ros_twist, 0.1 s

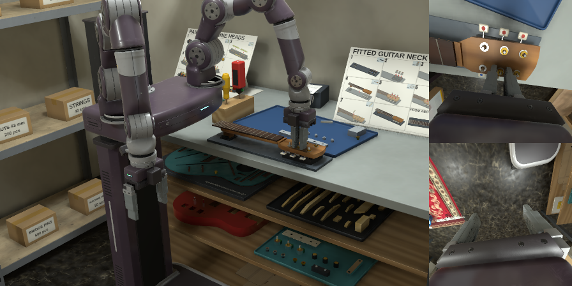R 301 -338 86, 0 0 -100, 0 100 0, 94. L 388 261 66, 1 0 -100, 100 -2 1, 19. Base. Camera 1237 -1153 767, -60 70 -39, 77 64 -5

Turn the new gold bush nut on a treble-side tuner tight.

right_twist: {linear: {x: 0.000, y: 0.000, z: 0.000}, angular: {x: 0.00, y: 0.00, z: 0.00}}
right_gripper: {position: 0.094}
left_twist: {linear: {x: 0.000, y: 0.000, z: 0.000}, angular: {x: 0.00, y: 0.00, z: 2.15}}
left_gripper: {position: 0.019}
cmd_vel: {linear: {x: 0.000, y: 0.000}, angular: {z: 0.00}}
